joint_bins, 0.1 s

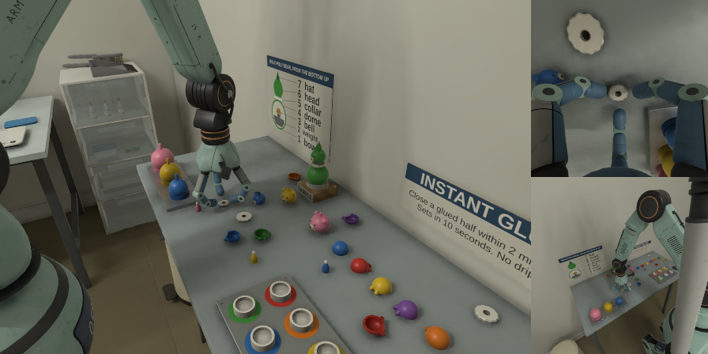R joints -23 27 121 -9 24 -109, 353 161 812, 0 0 -100, -76 65 0, 36, tips 0 -26 133, 23 13 132, -22 13 132. Torso joints 239. Base. Camera 145 -501 1239, 38 79 -47, 89 -45 -4

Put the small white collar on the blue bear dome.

128 130 128 127 126 129 64 128 128 128 128 128 128 128 128 128 128 128 128 128
